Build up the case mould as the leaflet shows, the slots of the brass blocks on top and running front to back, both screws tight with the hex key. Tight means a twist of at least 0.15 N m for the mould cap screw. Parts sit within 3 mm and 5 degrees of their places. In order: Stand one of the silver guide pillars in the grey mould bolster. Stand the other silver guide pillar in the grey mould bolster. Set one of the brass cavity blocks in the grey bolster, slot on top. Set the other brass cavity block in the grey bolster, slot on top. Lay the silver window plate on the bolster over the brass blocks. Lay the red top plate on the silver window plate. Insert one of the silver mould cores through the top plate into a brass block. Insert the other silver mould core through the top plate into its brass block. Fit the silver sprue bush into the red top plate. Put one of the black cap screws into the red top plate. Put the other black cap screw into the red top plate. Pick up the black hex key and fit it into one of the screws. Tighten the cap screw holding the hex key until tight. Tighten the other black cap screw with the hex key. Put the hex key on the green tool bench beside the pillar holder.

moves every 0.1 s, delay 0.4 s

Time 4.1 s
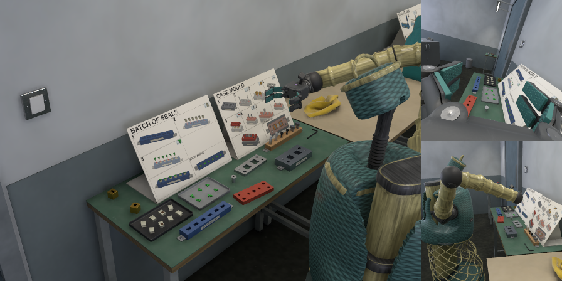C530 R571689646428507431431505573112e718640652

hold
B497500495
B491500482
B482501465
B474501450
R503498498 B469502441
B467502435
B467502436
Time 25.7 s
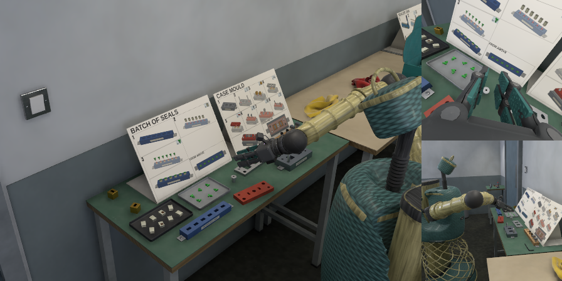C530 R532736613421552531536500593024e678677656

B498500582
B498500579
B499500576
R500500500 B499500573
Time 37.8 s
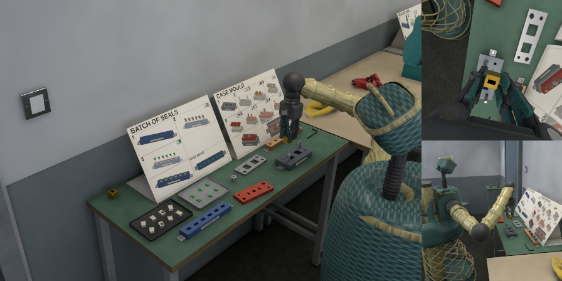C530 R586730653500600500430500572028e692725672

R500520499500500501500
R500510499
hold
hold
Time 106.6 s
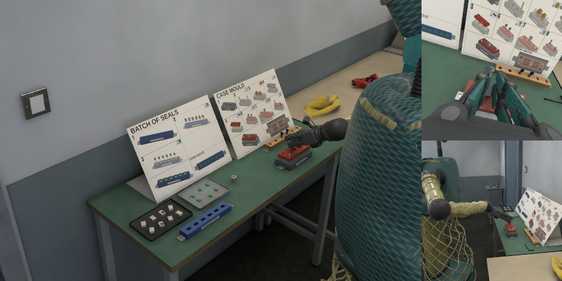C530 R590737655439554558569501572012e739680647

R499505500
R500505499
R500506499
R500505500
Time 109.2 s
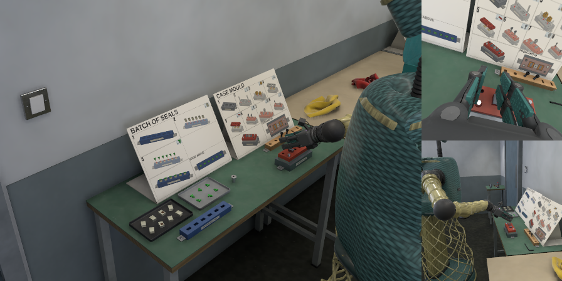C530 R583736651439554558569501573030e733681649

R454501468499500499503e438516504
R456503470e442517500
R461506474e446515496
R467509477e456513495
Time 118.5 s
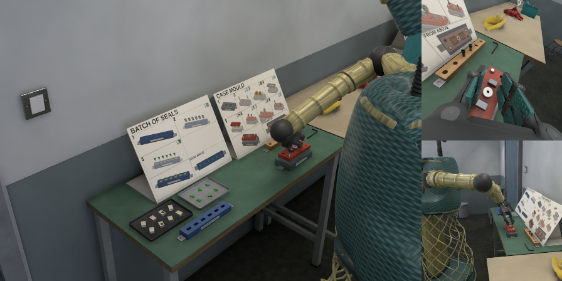C530 R595739661539558572587501452034e671653663

R502499526500482500500
R500499523500482500500
R500499522501482500500
R501500522501482500500
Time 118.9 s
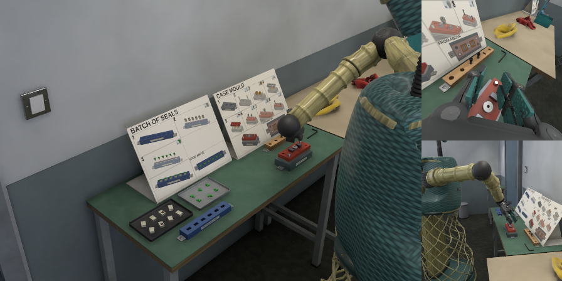C530 R596736669525557578595501469034e670636662

R501500521500481500500
R500500518500481500500
R500499517500482501500
R500499516500482501500
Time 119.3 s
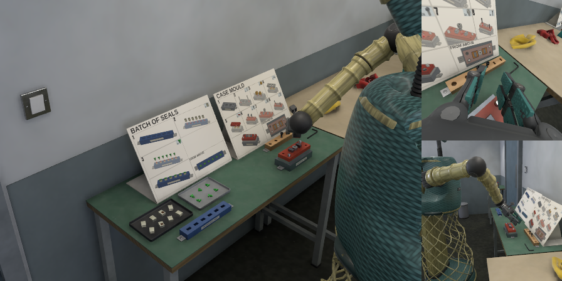C530 R596736679504556583600500495034e681629661

R501499516501482500500
R500500515501482500500
R500501514500481500500
R500502515500481501500
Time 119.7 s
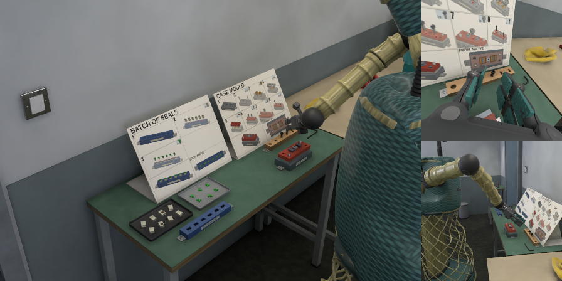C530 R596736687482556581598501521034e694626660

R501504517500482501500
R501508521500482500500
R501512523501483500500
R501513521500487501500
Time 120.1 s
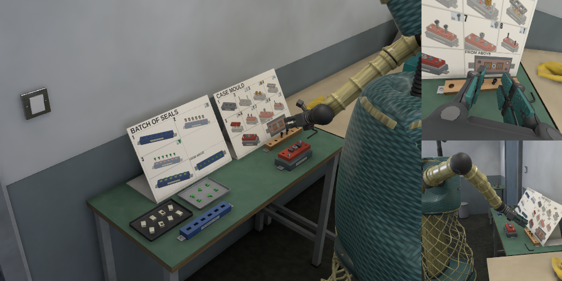C530 R596736693461555574588500547034e706624658

R502511517500490501500
R501507509
R500502503500498500500
hold
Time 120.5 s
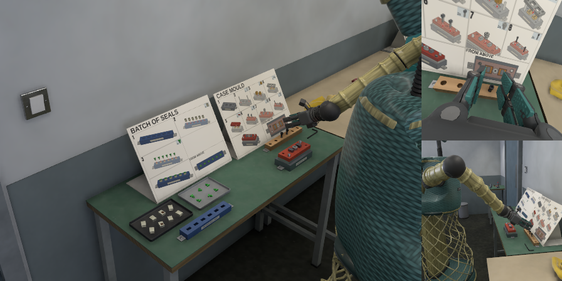C530 R596740702444555562574500567034e716627656

hold
R498506501500500500496e494503502
R495512503500500500494
R493513504
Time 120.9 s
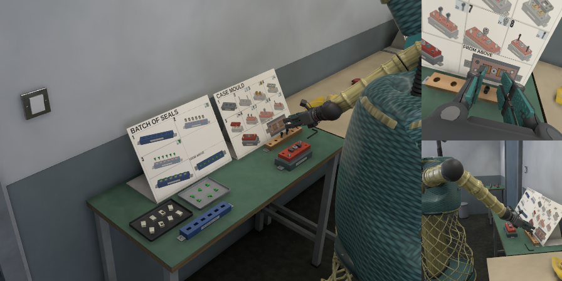C530 R596742706439555558569500572034e719631656

R494511503
R496506502
R498504501
hold
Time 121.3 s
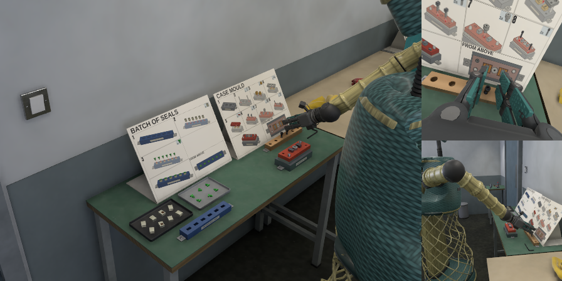C530 R595746707439555558569500572028e718633657

hold
R500499500500500500472
hold
hold
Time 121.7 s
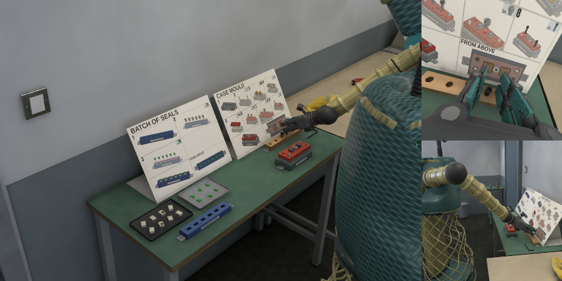C530 R594749708439555558569500572028e715636658

hold
hold
hold
R500494499
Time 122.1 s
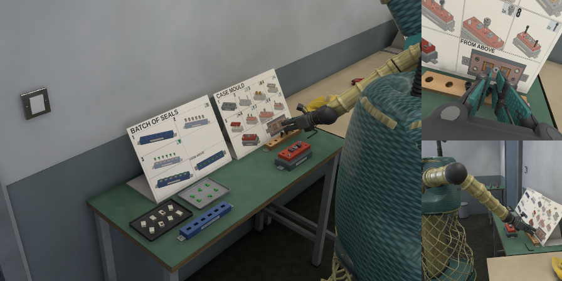C530 R594749708439555558569500572012e715636658

R500488499
R499484499
R499482498
R502476492
R506471483
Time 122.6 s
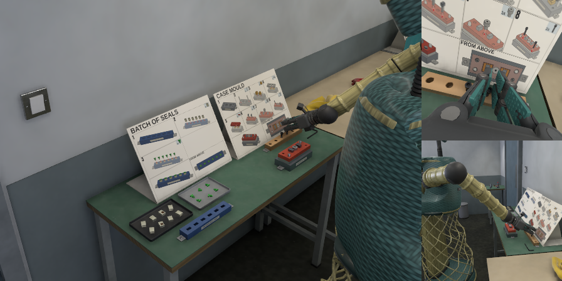C530 R594747708439555558569500572012e716635658

R510471471e514474490
R512476463e515478490
R514485458e519486490
R516492455500500500500e520495491
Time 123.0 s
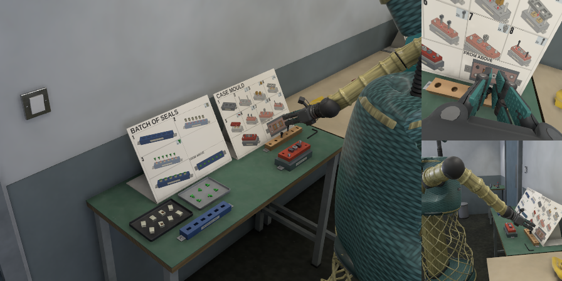C530 R595738705439555558569500572012e718629656

R517498453e519501493
R515501455
R512505462
R509508471
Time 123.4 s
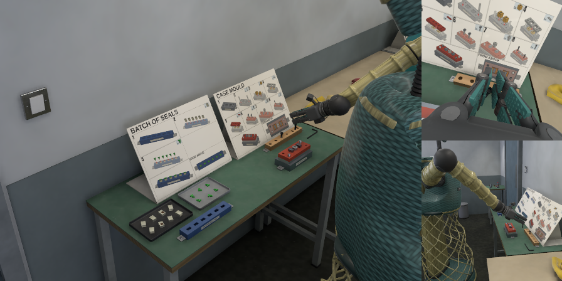C530 R600729689439555558569500572012e725619652

R506511484
R502513494
R500508499
hold
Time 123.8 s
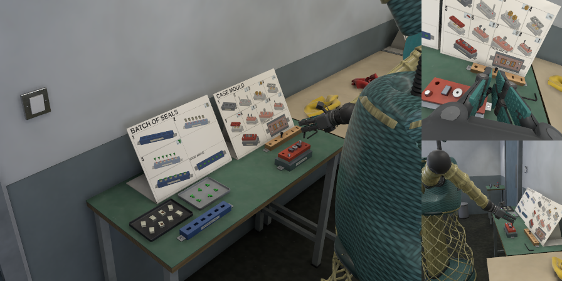C530 R607730671439554558569500572012e732621649

hold
hold
hold
R499501500
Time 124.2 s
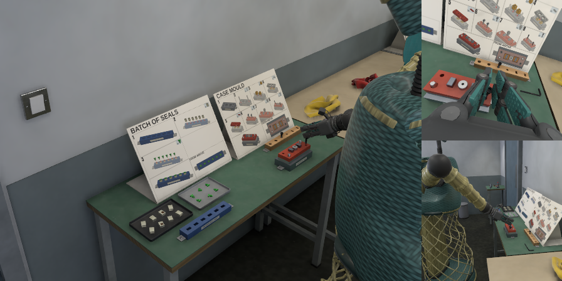C530 R608734669439554558569500572012e733625650

hold
hold
R499499500
hold
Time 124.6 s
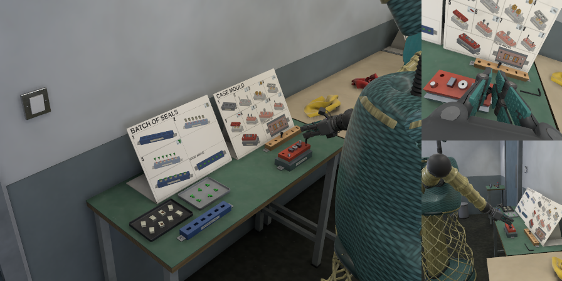C530 R608734669439554558569500572012e733625650

hold
R500501499
R500503499
R500505499
R500505500
R500505500
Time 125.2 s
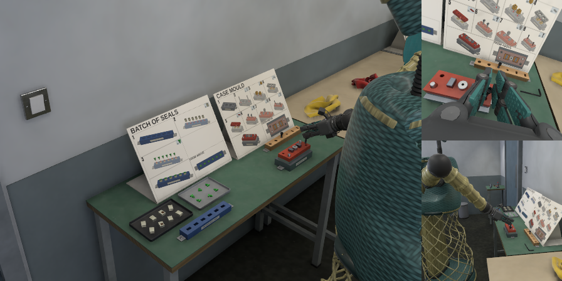C530 R607734669439554558569500572012e733625650

R500506499
R500507499
R500506499
R500505499
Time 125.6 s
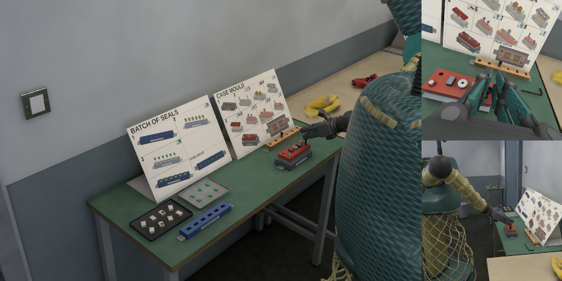C530 R608736669439554558569500572012e733627650

R500505499
R499505500
R499505500
R500505500
